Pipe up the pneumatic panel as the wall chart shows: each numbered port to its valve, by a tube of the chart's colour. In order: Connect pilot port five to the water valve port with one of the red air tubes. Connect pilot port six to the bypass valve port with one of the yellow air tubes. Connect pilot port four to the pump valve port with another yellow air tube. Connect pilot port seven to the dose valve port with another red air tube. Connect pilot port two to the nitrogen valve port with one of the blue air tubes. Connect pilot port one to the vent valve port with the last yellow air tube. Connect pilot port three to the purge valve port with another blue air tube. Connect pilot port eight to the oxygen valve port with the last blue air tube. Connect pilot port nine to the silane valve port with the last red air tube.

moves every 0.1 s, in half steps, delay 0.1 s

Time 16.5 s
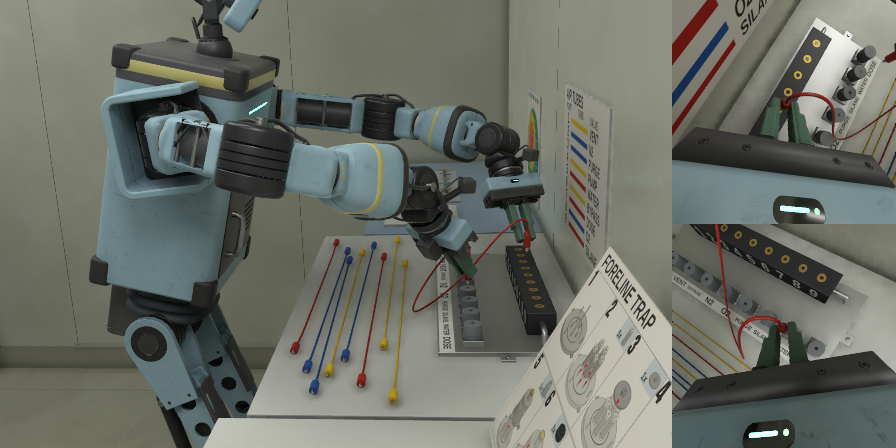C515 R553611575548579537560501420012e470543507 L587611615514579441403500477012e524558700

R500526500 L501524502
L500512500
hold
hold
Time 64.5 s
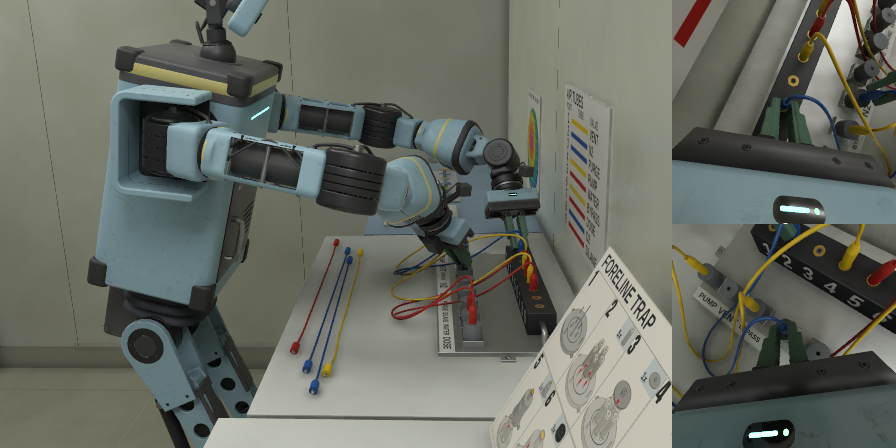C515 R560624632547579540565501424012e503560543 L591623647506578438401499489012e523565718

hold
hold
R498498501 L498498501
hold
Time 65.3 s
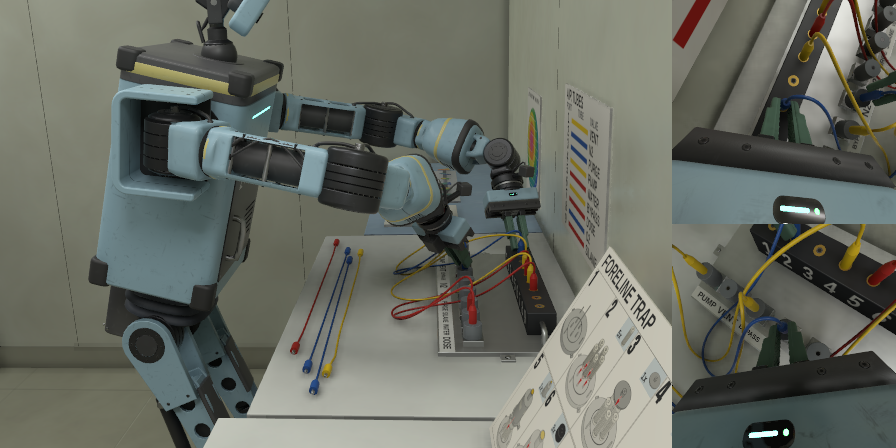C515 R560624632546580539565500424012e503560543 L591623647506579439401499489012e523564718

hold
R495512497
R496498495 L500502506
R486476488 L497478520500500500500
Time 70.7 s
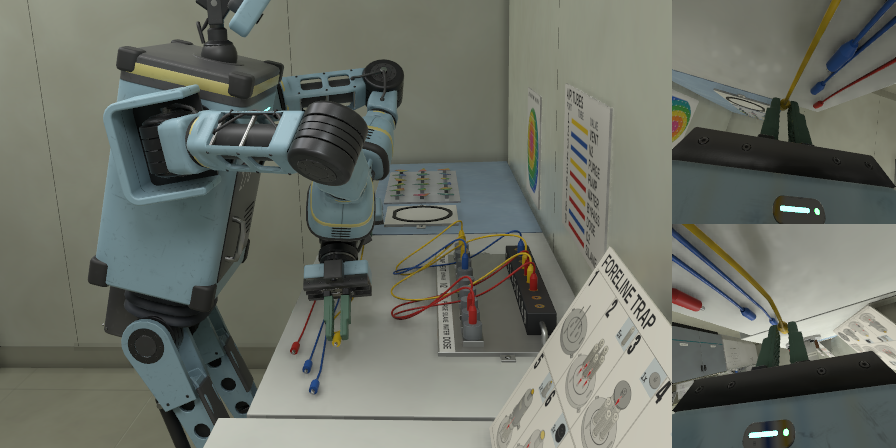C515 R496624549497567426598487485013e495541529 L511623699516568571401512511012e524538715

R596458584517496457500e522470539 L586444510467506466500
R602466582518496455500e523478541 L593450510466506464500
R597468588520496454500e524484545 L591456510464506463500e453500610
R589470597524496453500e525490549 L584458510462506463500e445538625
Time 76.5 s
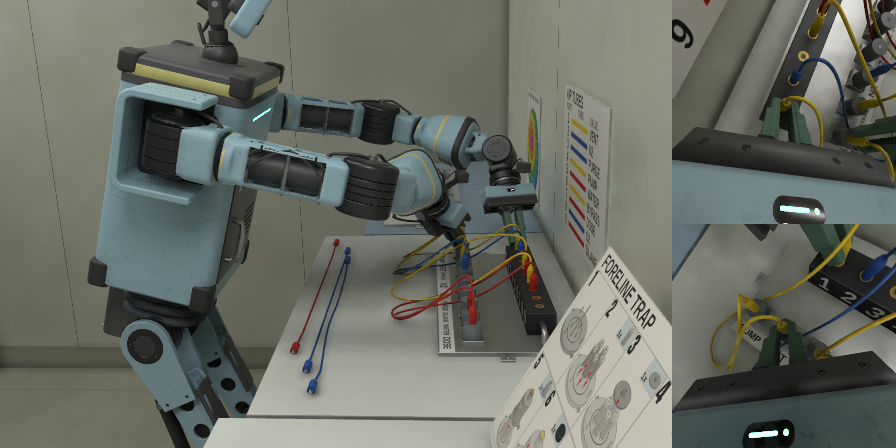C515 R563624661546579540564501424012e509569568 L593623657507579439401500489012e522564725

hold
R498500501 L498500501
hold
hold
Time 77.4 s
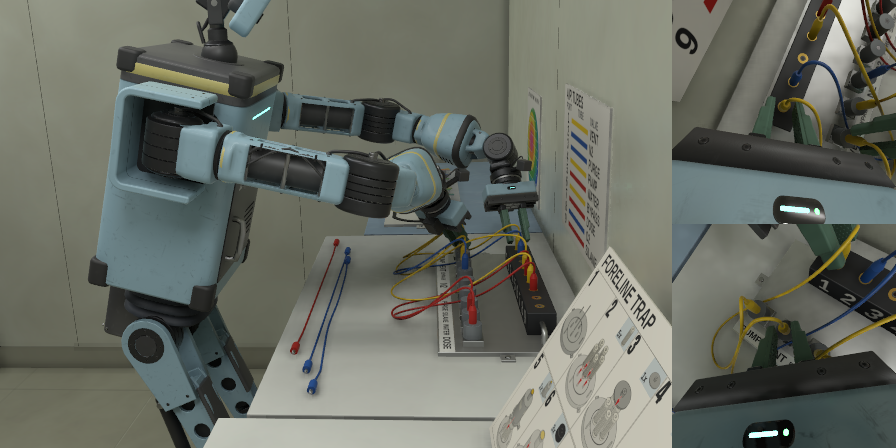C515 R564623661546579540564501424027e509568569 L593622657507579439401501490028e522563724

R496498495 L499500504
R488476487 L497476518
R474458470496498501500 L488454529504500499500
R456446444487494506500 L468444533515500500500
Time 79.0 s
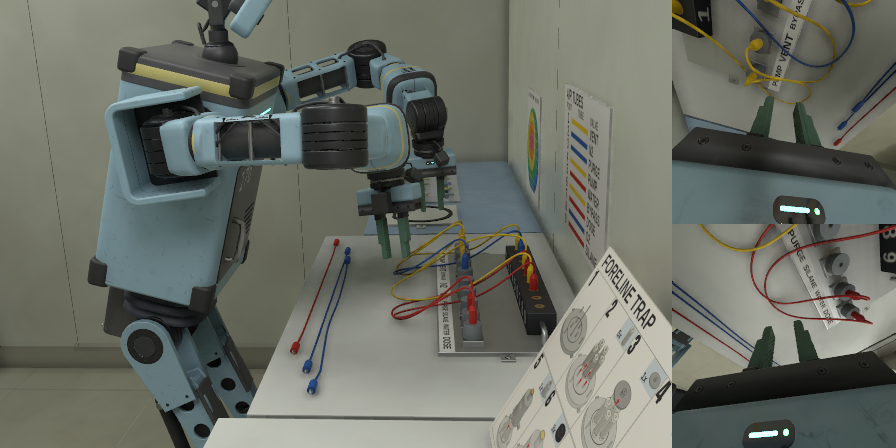C515 R521608591507597478589484457028e496541530 L545607674505598517400505500028e518528733

R430510379458482521500e465494458 L416510521542504502500
R433514380462484520500e463502459 L418518518540504501500
R435524382464486519500e460510458 L420528518538504501500
R438534383464486519500e461518460 L424538518538504501500
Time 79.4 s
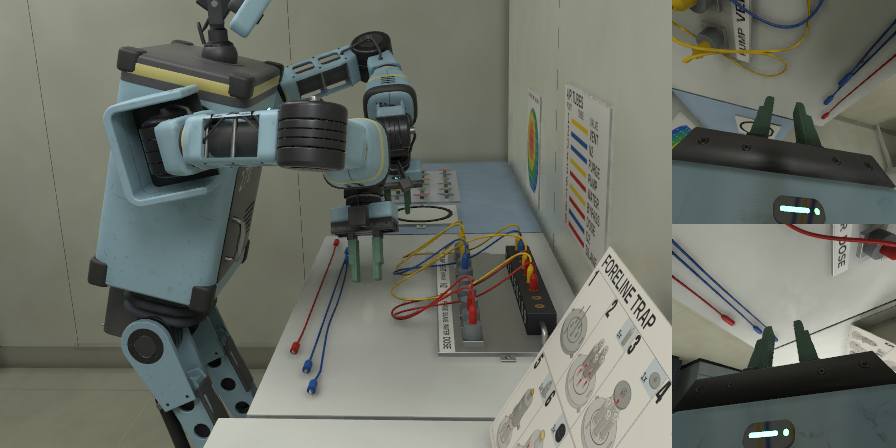C515 R506610565498587451595487473028e488539521 L527609679506588547400504505028e521525721

R442536384465486517500 L427540515535504500500
R443540387468486518500 L427546515534502502500
R447538399471488515500 L431544514530502502500
R449540419477490513500 L437544513523502501500
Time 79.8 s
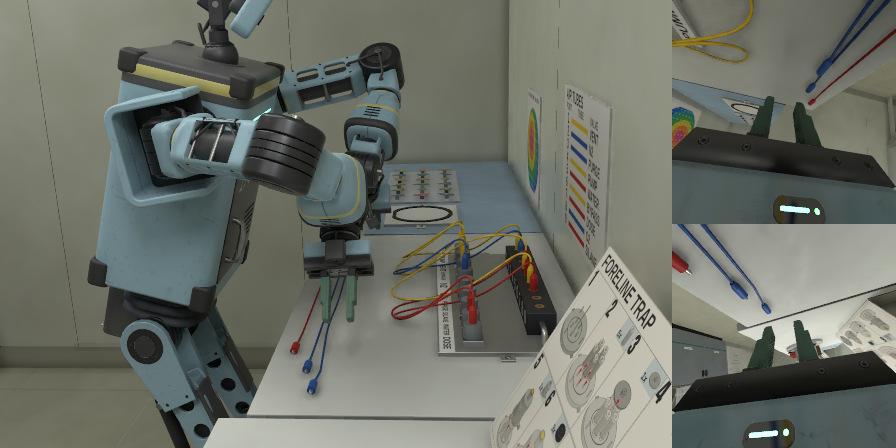C515 R493618540493572431599495485028e478544511 L510618683507572569400502508028e525532704

R458540444484492509500 L450542509517502501500
R475540472491496505500e500518500 L472540504
R489534491 L489534503502500499500
R499518498 L499518502
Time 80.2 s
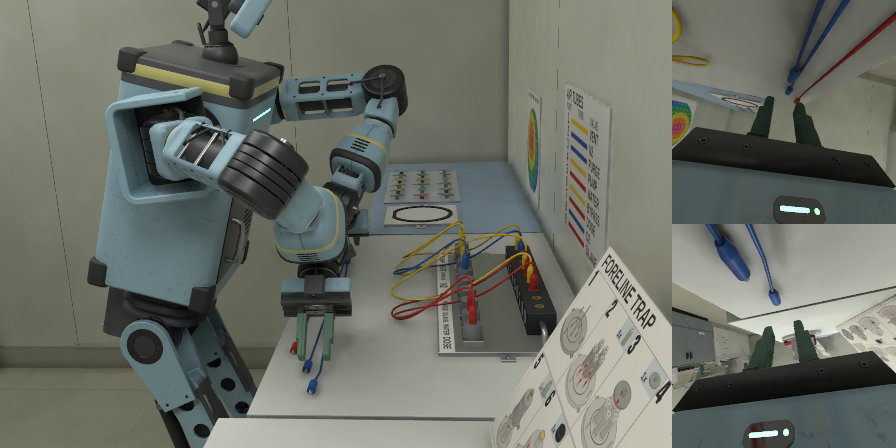C515 R485626527493562422600500491028e473549508 L500627685508562578401500510028e525544693

L500506500
hold
hold
hold
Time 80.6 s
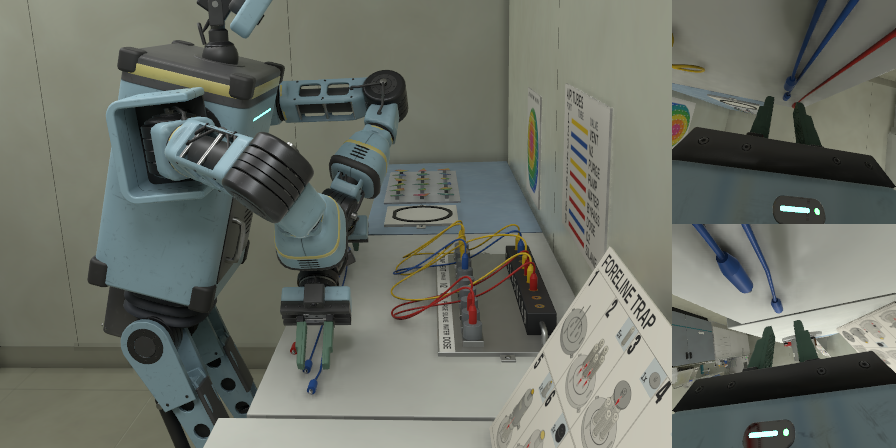C515 R485629526493562422600500491028e474550508 L500629685508562578400501510028e525546692

R497512503500504500492 L500512500501498502492
R494526502498506501500 L499524502
R496530501498504501500 L499530502
R498528501 L500528500500498500500
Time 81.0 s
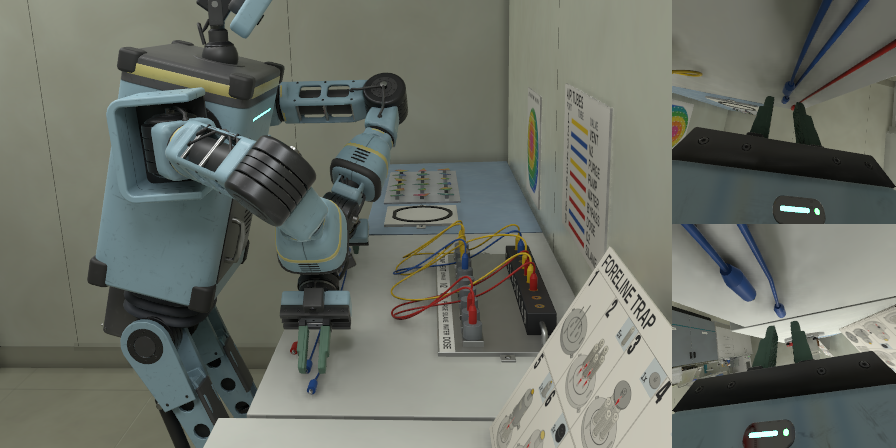C515 R484631526491561421599500489020e475552509 L499632685507562578400500509028e525548692

R499524502502502499500 L500524500e499514490
R498518501 L500518500
R500510500500500500500 L500510500
hold
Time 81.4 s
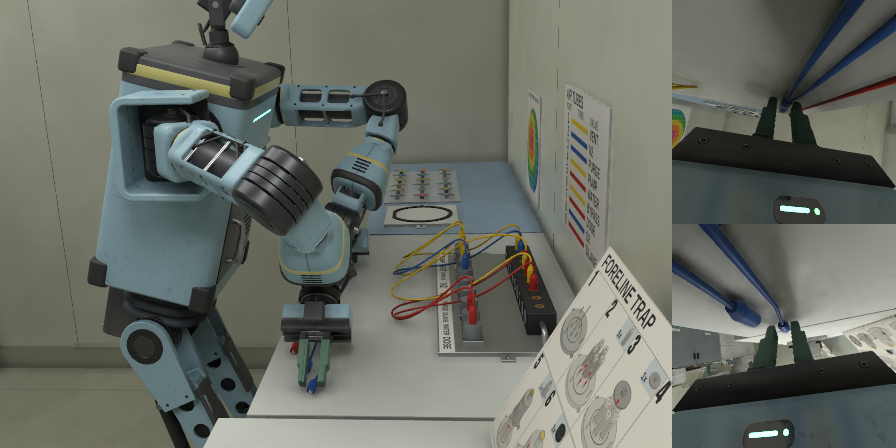C515 R484637527490561422599500487020e477555510 L499636685506561579400500508020e525551690

hold
hold
hold
R501502502500500500480 L500508500498500499480
hold
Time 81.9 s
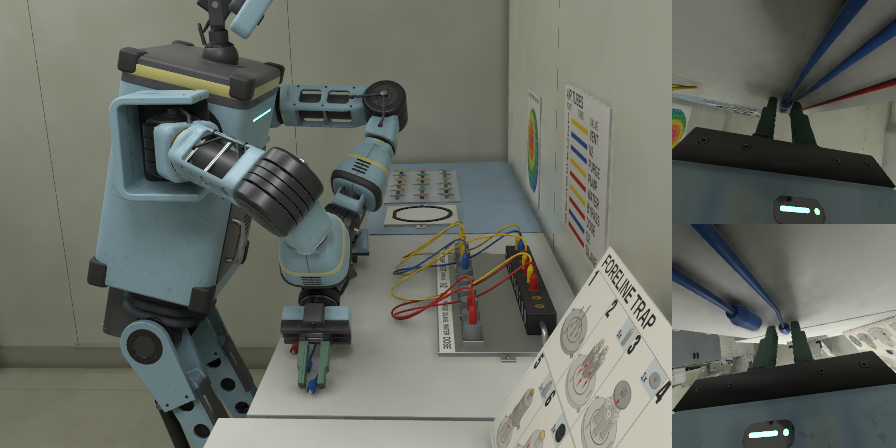C515 R484637527490561421599500487020e477556511 L499637685506561579400499508020e525551690

L504508501498500499500
hold
hold
hold
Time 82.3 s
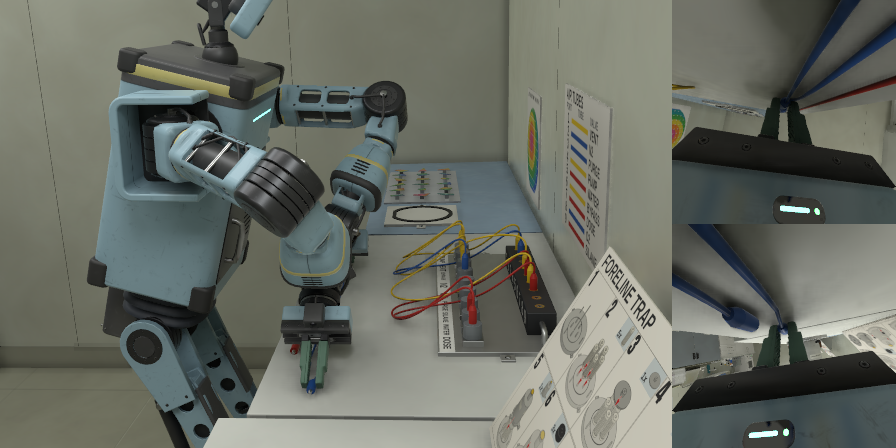C515 R484637527490561421599499487012e477556511 L499637685506560580400499508012e525551690

R503480503504500499500 L509486495495500497500
R512456511505500494500 L516462491493500492500
R541438519506500486500 L540436486489500484500
R567434528510500476500e500454500 L566426482482500476500
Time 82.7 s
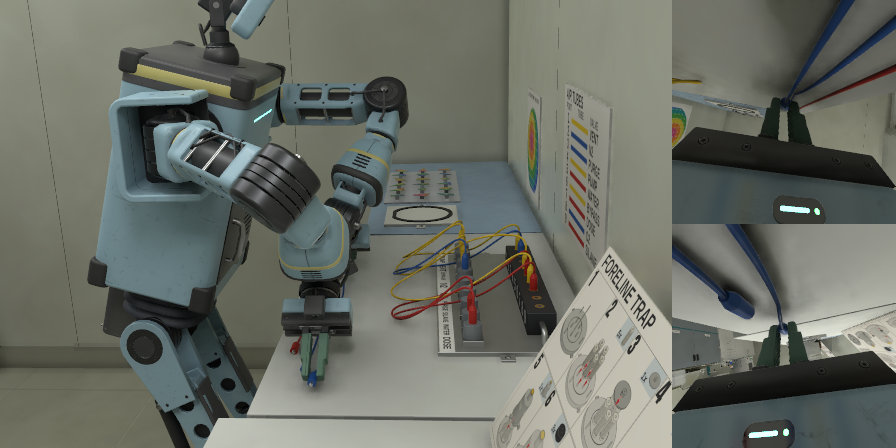C515 R485632528492562422599498488012e476553510 L501633684507562578400502508012e525548691

R584438536515502466500e503454503 L584426479474498468500
R592446543518502457500e503464503 L589432478470498461500
R587458545520500454500e503478503 L585444477469498459500
R578464544520500454500e503484503 L577450477467498458500
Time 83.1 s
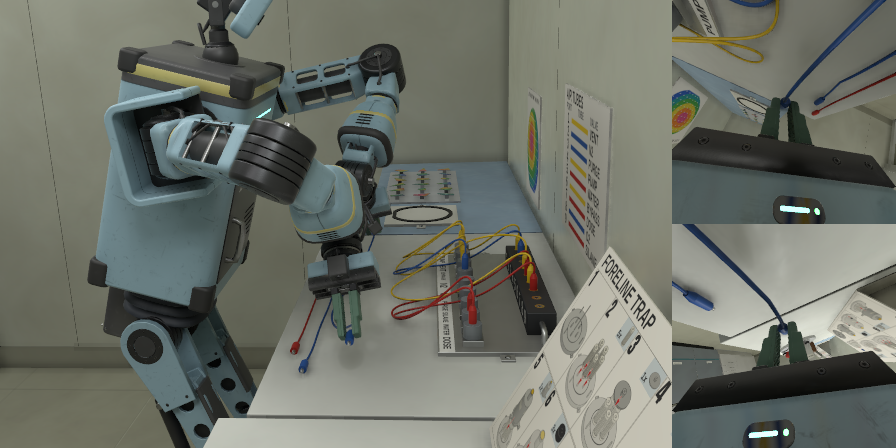C515 R502619536507571430596475485012e476544510 L517617680522572566404526504012e524529700

R569472544522500454500e504490505 L570458481467498458500
R564474548522500454500e503496503 L565460481467498458500
R562474553524500455500e506500505 L564464477463500461500
R561474559529500456500e507502504 L565466472460500464500
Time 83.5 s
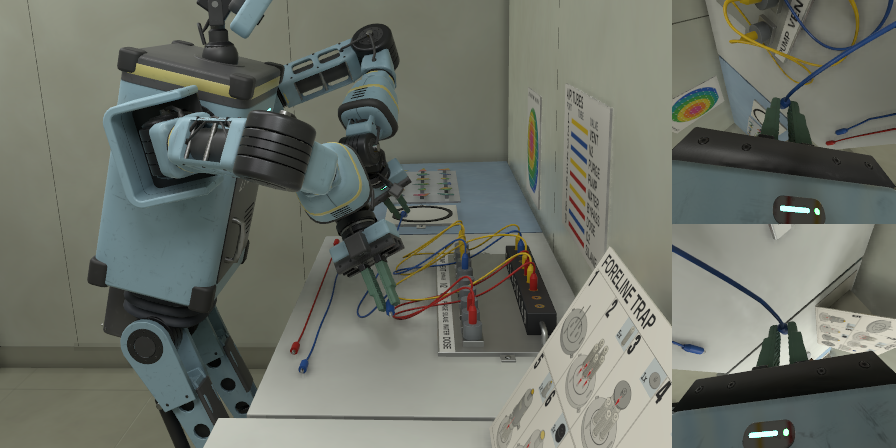C515 R518612546533574441582447479012e477542511 L533607675545575548417555492012e521520709

R561474565532500459500e513504509 L569470467459502468500
R561472572534500461500e516504510 L573470459456504471500
R557472579540500465500e516506512 L576476452452506479500
R552474585543498470500e513508509 L576484446450510486500
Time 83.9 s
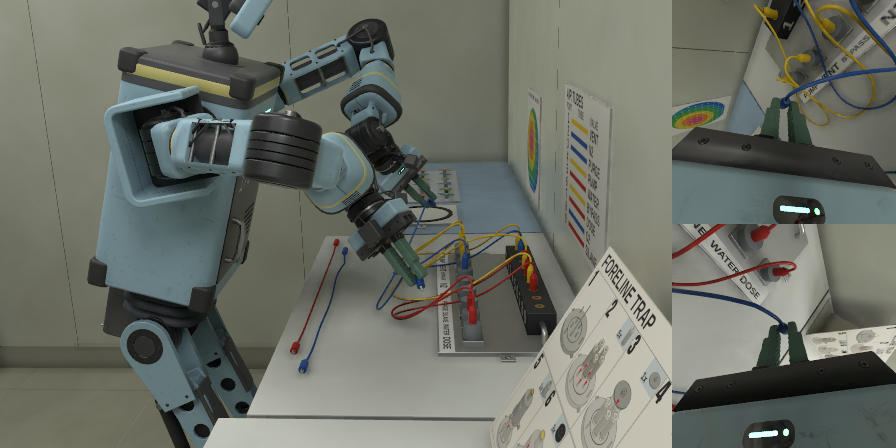C515 R531606560556572458562430464012e480542513 L548600668564573524433569473012e519518718

R542476592548496477500e513510509 L571494437448514495500
R531476597552494485500e511510509 L565498431449516503500
R518480595552494493500e511512507 L554504428452516512500
R508482591552494501500e506512505 L547504426455516518500
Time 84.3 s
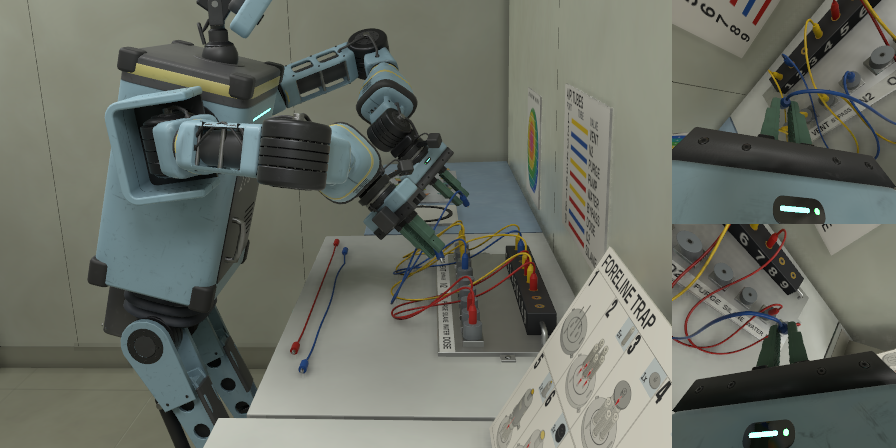C515 R541600580569571485551438441012e483544516 L564598655569572490433558454012e519524728

R501490581552496512500e503512503 L541506429460514527500
R500492571548496521500 L540502432467512535500
R512502553543496527500 L546506438474510539500e518538470
R527506540540496530500 L557506445478510538500e521570467
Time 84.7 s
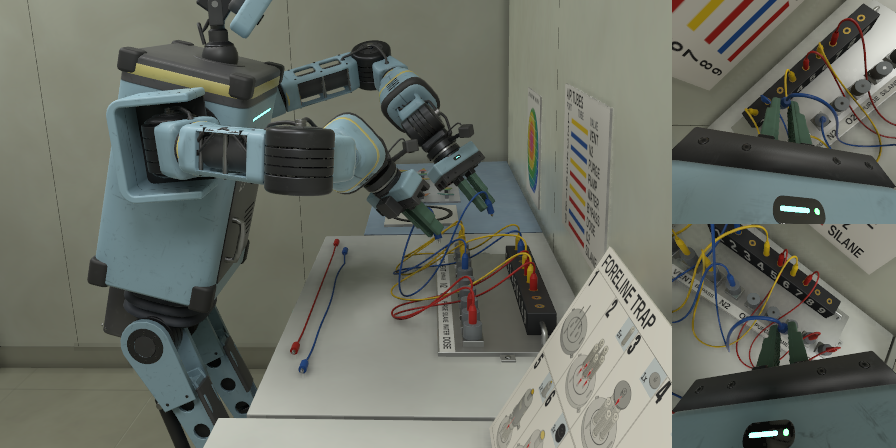C515 R542597598564576515556468424012e484547517 L574598640552576462420529447012e520530728

R551526522531498526500 L559522474483508532500e517580474
R571544508522498517500 L559534508488504522500
R558564499511498509500 L542554523493502512500
R534568496 L522562518
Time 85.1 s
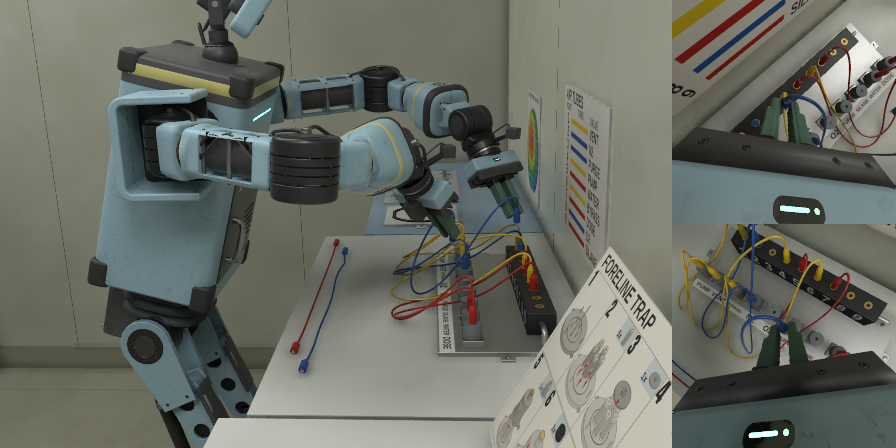C515 R552602604549580535561498420012e487550519 L587602634531580449414501449012e524545722

R513560494 L507556508
R503544497 L501540504
R499524498 L498522501
L498512501
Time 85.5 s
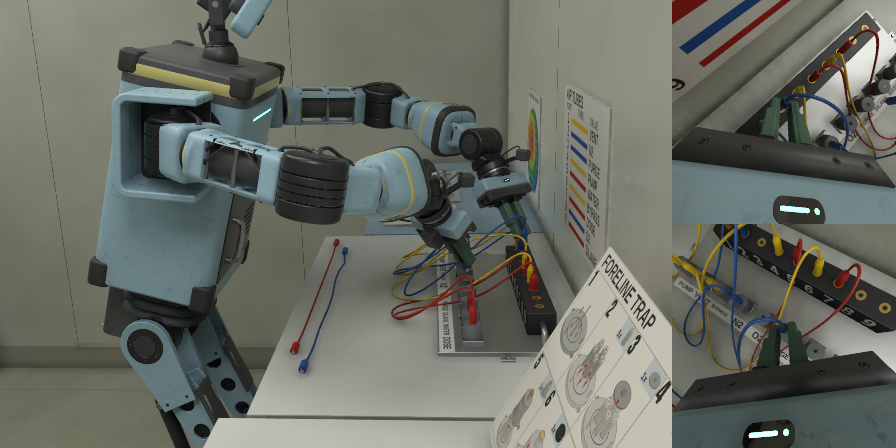C515 R557615603548580536561500421012e488557521 L590614636530580448413500450012e524553721

R500502500 L500504500
hold
hold
hold
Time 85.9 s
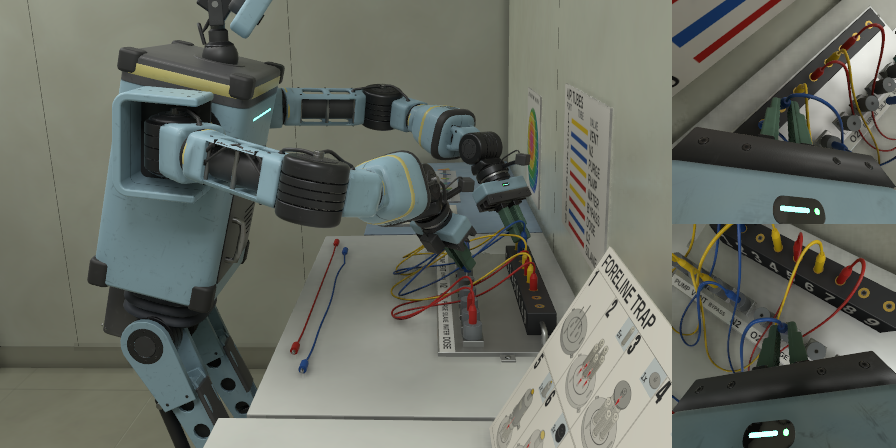C515 R557616604548580536561499421012e488558521 L590615637530580448413500450012e524554721

R500502500502500499500
R499510498 L498508501499500502500
R499520498502502501500e498506499 L496518501495500506500
R499524498502500501500e500506500 L498522501495500506500
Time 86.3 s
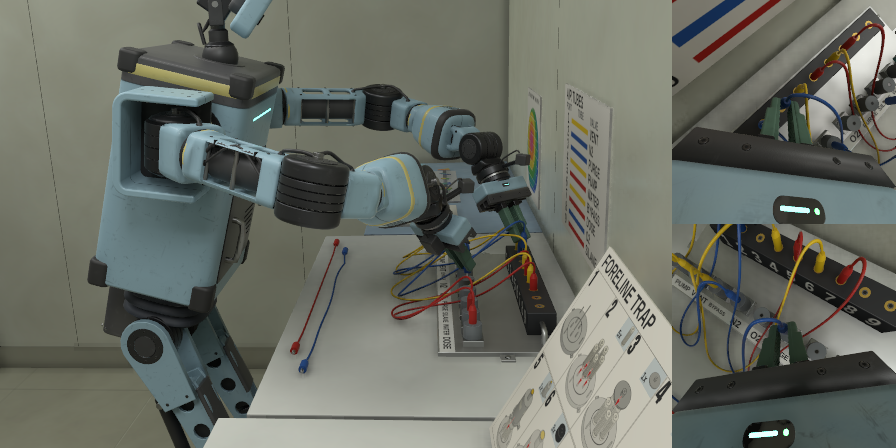C515 R557617603548579537561500421012e488559521 L590616637529580448413499450012e524554721

R500522500 L500520500
R500522500 L498522501
R500518500501502502500 L501524502502500501500
R500520500499502502500 L501530504503500503500
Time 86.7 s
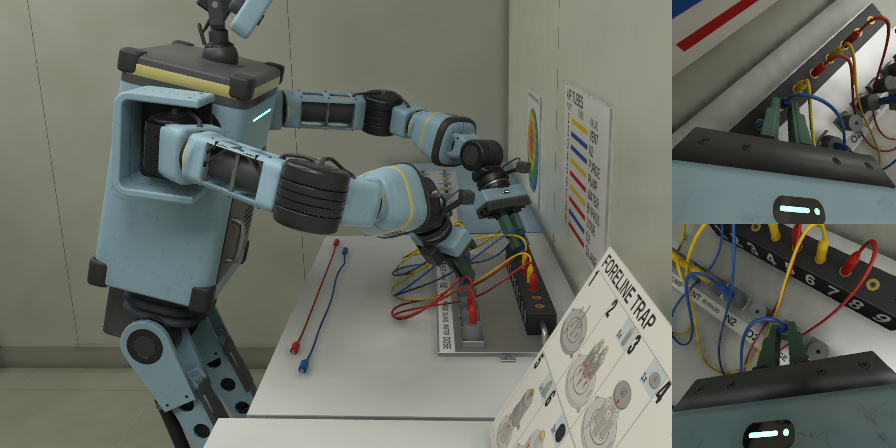C515 R557622603548579538561501421012e488560521 L589620636528579446413496450012e524558721

R499526498497500505500 L502530506503500503500e501508489
R499526498 L502530508
hold
hold
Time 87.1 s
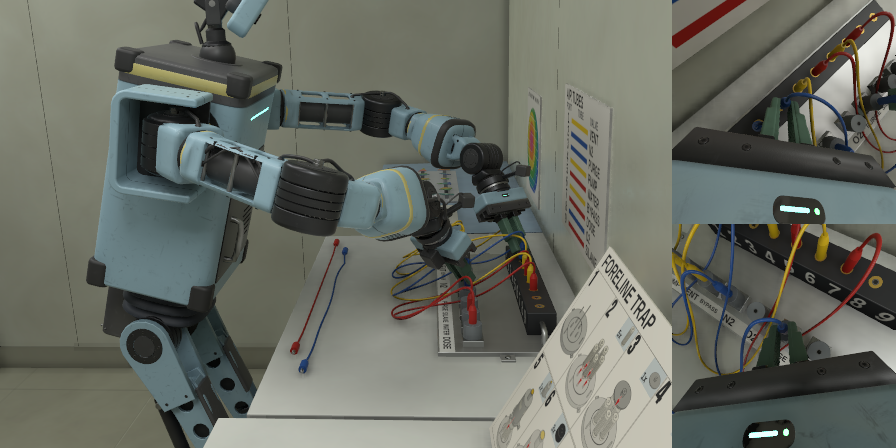C515 R557623603548579538561501420012e488561521 L589621636528579446413496450012e524558719

hold
L501514504503500503500
L501498502502500499500
L502496501
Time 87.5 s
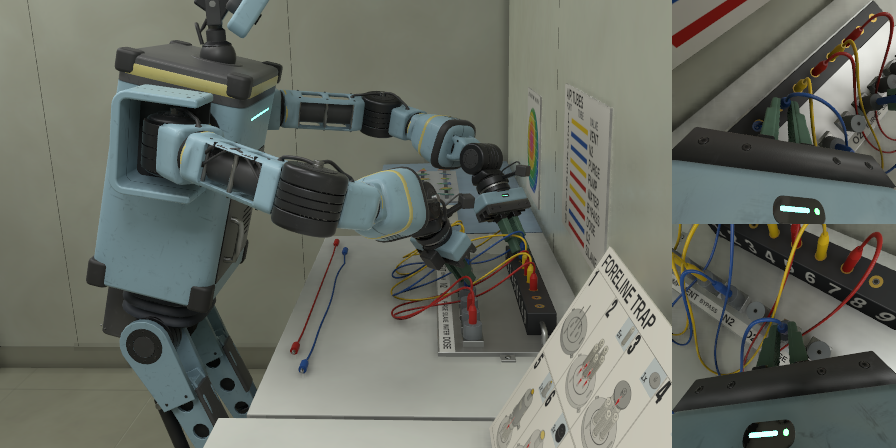C515 R557623603548579538561502420012e488561521 L589621636528579445413496450012e524558720

L506496500501500502500
L509504502
L505514503501500502500
L501522504502500501500
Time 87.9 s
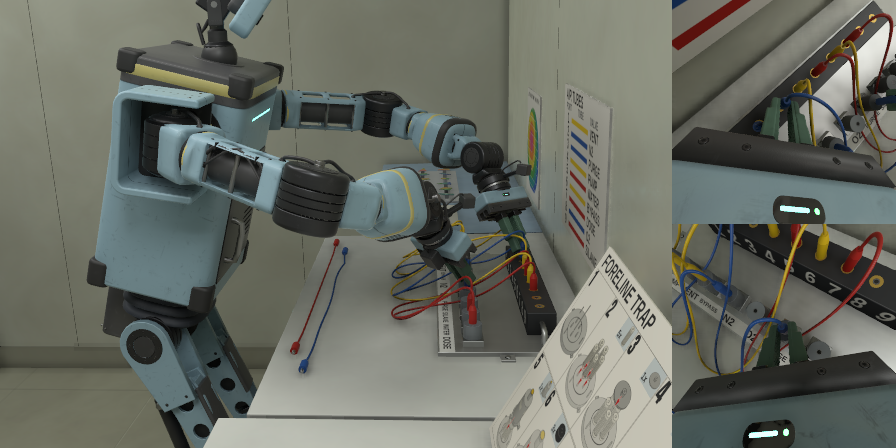C515 R557623603548579538561502421012e488561521 L589621636527580446413496450012e524558720

L499530504505500503500
L499532504
hold
hold
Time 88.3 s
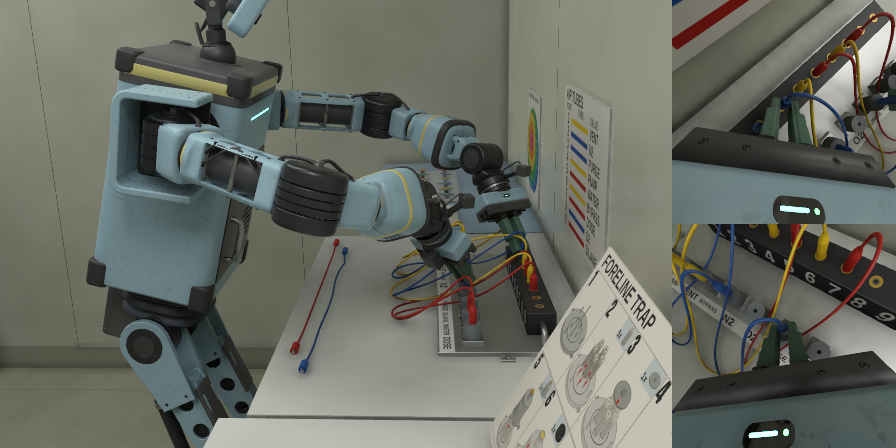C515 R557623603548579538561501420012e488561521 L590621636528579446413496450012e524559719

L501510502503500503500
L501492502502500499500
L497488505
L499490511501500502500e498486509
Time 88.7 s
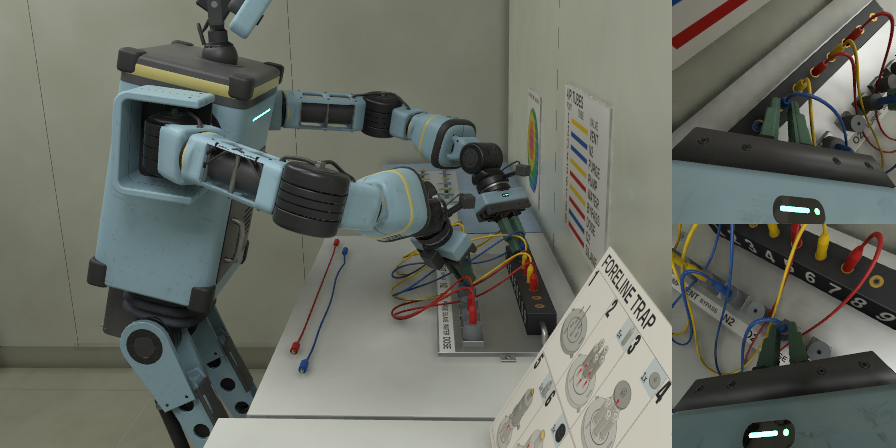C515 R557623603547579538561502421012e488561521 L589620636528579446413497450012e524558720

L500506506e499496502
L501516502e499504498
L501524502502500501500
L501526504503500503500
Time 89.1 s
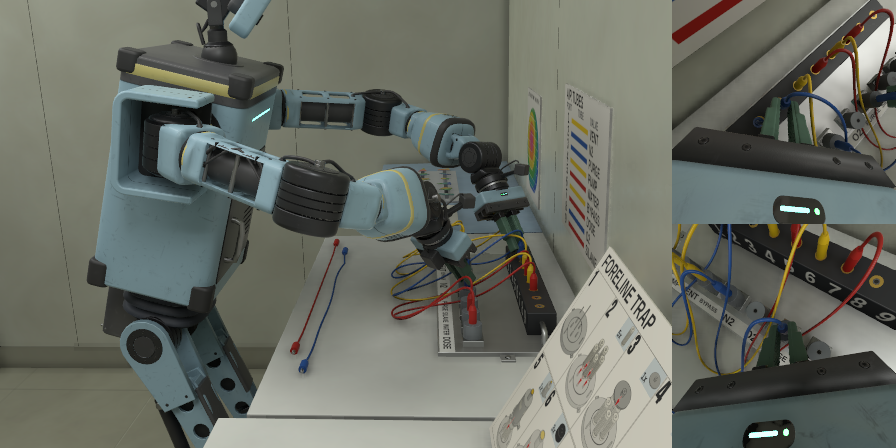C515 R557623603547579538561502421012e488561521 L588621637527580446413496450012e524557721

L501526504
hold
hold
L501510502502500501500
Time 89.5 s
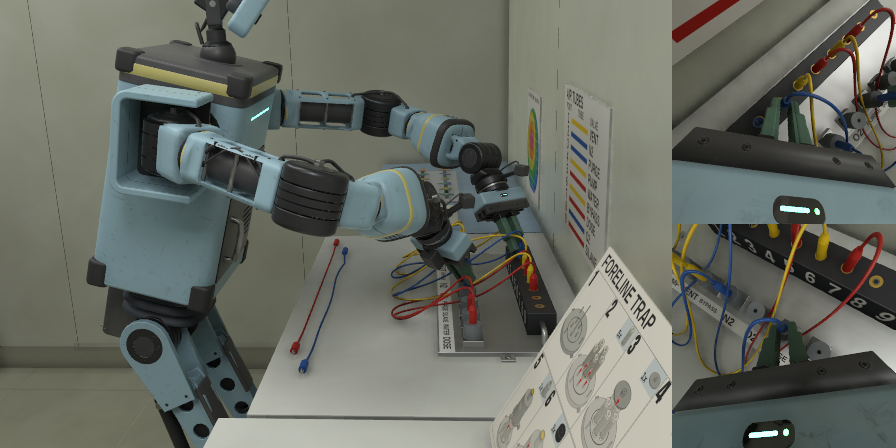C515 R557623603548579538561501420012e488561521 L589621637527580446413496450012e524558721

L500496500500500500500
L502492499500500500500
hold
hold
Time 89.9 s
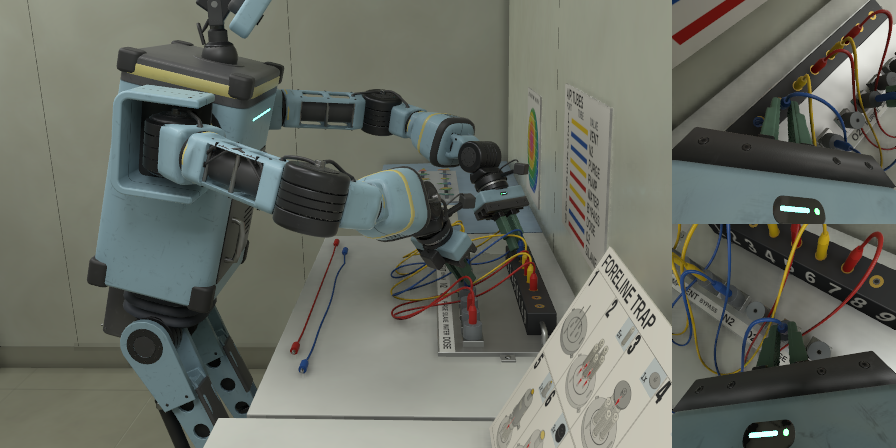C515 R557623603547579538561502421012e488561521 L588620637528580446413496450012e524557722

hold
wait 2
L502504499
L502506499
hold
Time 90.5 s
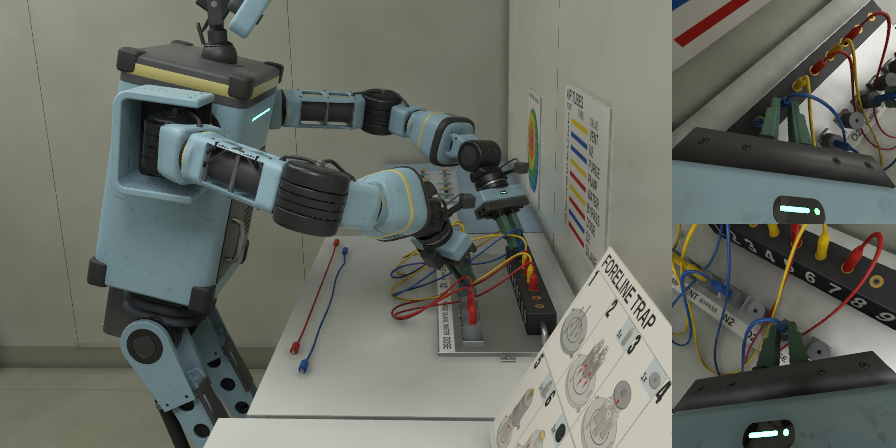C515 R557623603547580538561502421012e488561521 L589620637528580446413497450012e524557722

hold
L502504499
hold
L504504499499500498500
L506504498496500495500
L506504500496500493500
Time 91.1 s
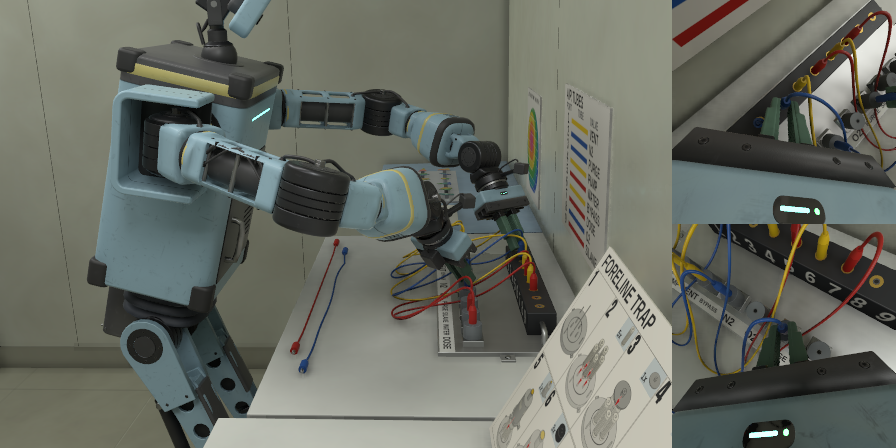C515 R557623603547580538561502421012e488561521 L589620637528579446413497450012e524557721

L506504500496500495500
L506504500
hold
hold
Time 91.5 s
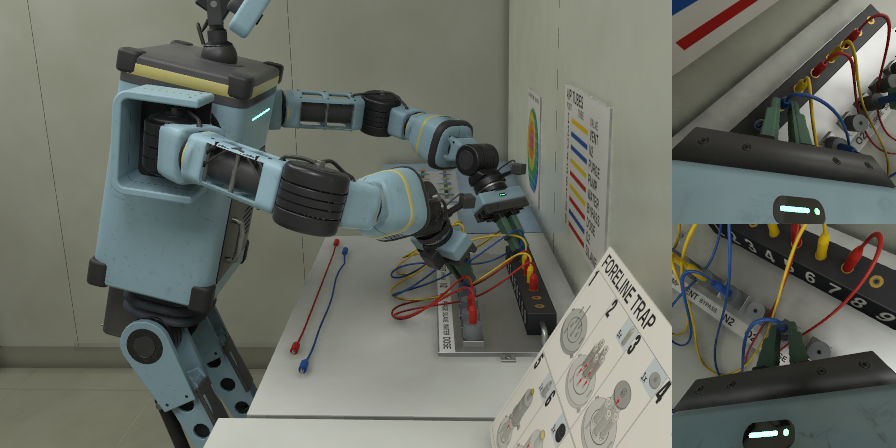C515 R557623603547579538561502421012e488561521 L589620637531577444413499450012e523558722

hold
L505504503498500501500
L507506502
L505508503498500501500
L505508503
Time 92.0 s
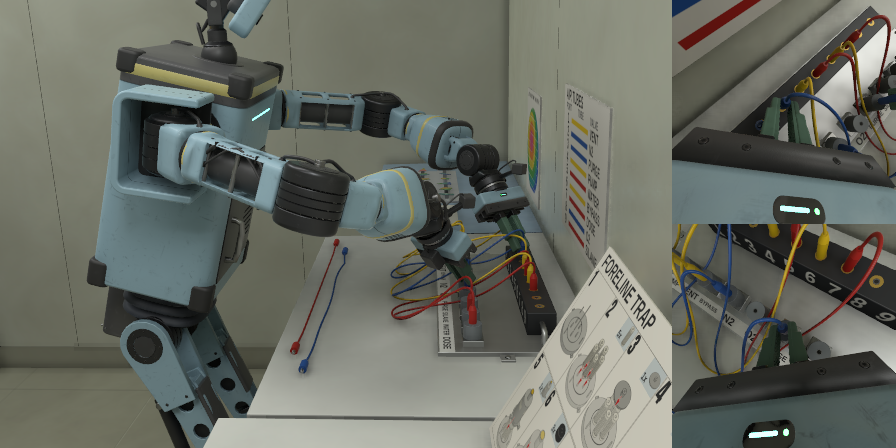C515 R557623603547579538561502421012e488561521 L590620637531576443413499450012e523559723

L503512503501500502500
L503516503
L501522504503500503500
L500526506
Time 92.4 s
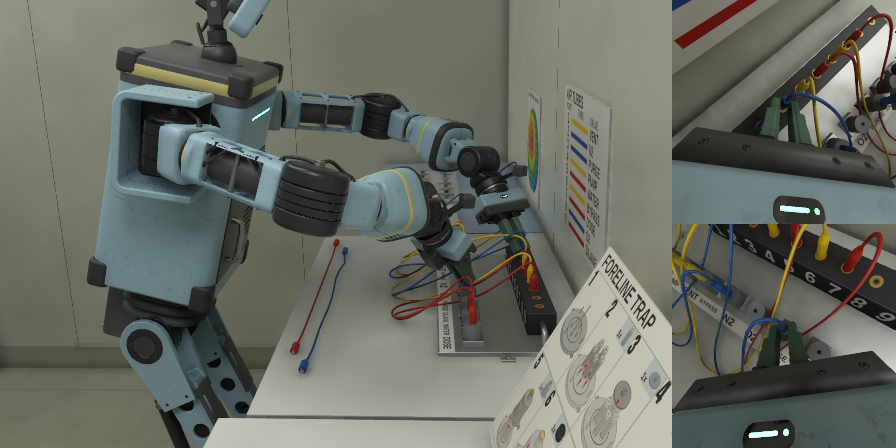C515 R557623603548579538561502421012e488561521 L590621636531576443413498451012e523560722

L500528506503500503500
L500524506
hold
hold
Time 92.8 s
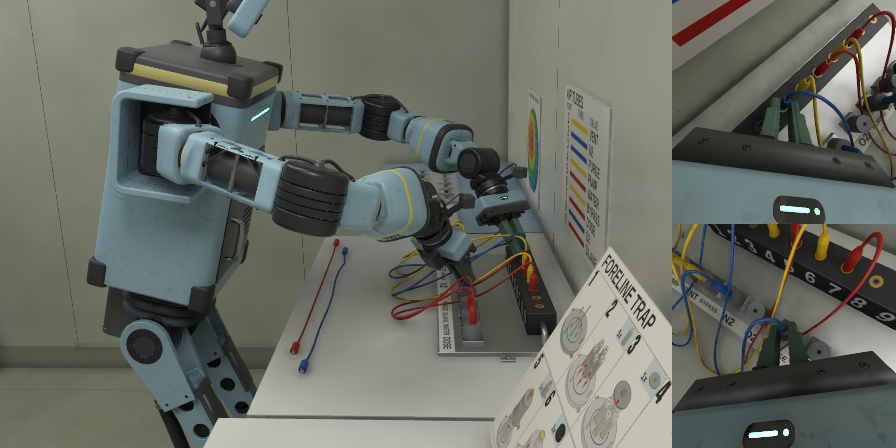C515 R557623603548579538561502421012e488561521 L590622636531576443413499451012e523560722

R499530498496502507500 L500536506506500507500
R499540496 L502550506509500508500
R499548496497502509500 L500556506509500508500e502516479
R499550496495502512500 L500558506509502508500e503514482
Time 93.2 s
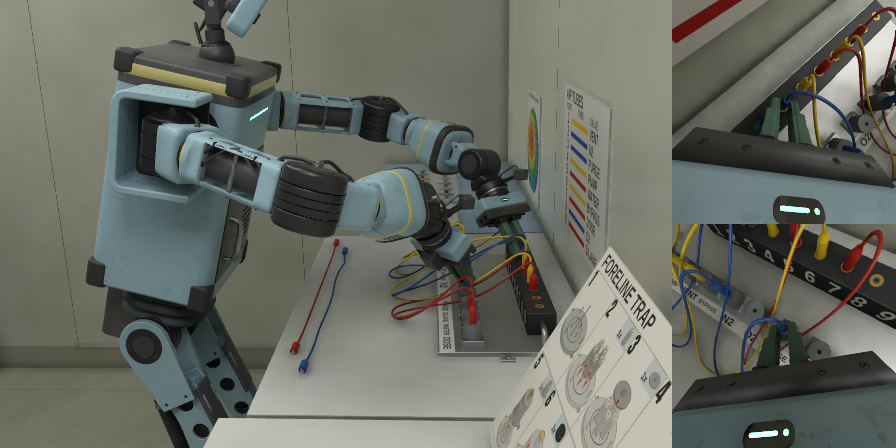C515 R557624603548579538560501420012e488562522 L590623636530577443413498451012e523561721

R499546496 L500558506509502510500e502518485
R499544496 L500556506
R499532498496500507500 L500540506506500507500
R499516498499498504500 L501522504501500502500
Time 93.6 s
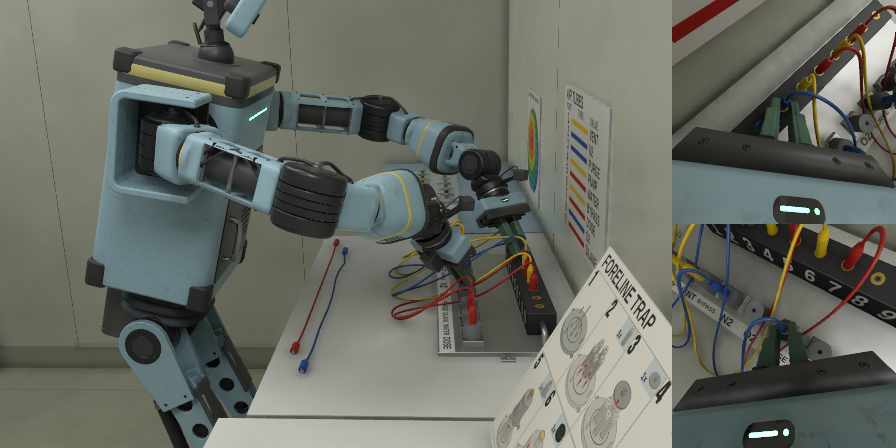C515 R557624603548579537560501420012e488562522 L590623636530577443413498451012e523561720

R500506500499498502500 L503510503500498500500
R500498500500500500500 L502500501500498500500
R501496502500500500500
L502498501
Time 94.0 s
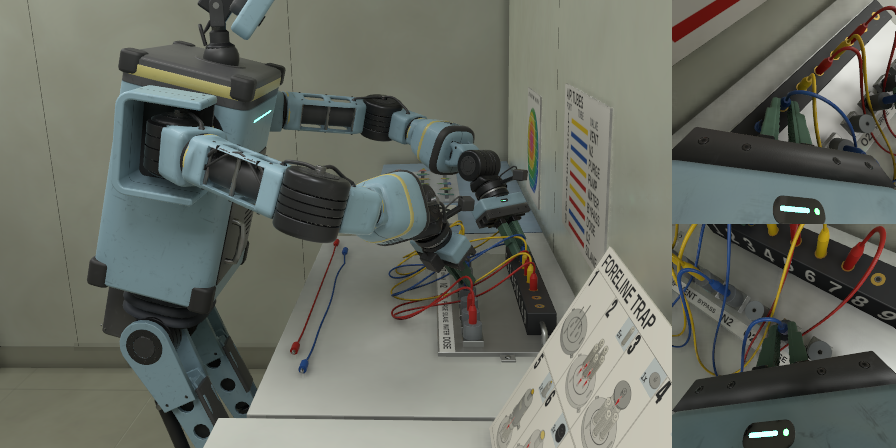C515 R557624603548579538560501420012e488563521 L590623636531576443413498451012e524561722

hold
hold
R500500500500500500500 L500500500500500500500
hold
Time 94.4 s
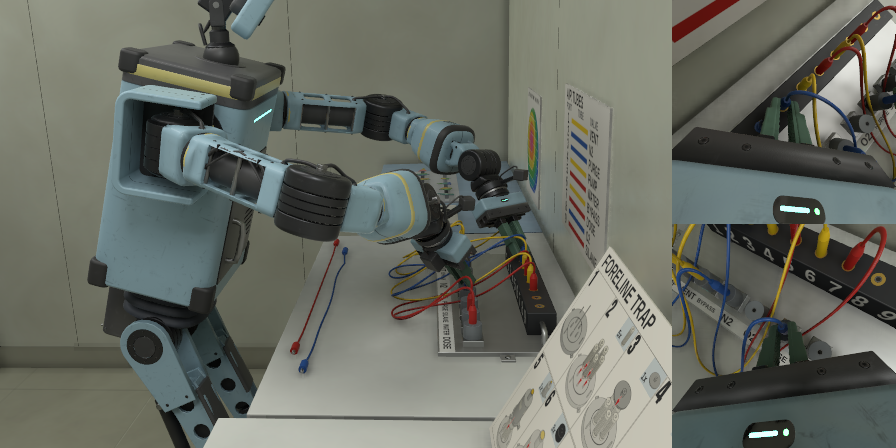C515 R557624603548580537560501420012e488562521 L590623636530577444413498451012e523560722

hold
hold
R500500500501500498516 L501500502498500501510
L501500502498500501509
L499504502
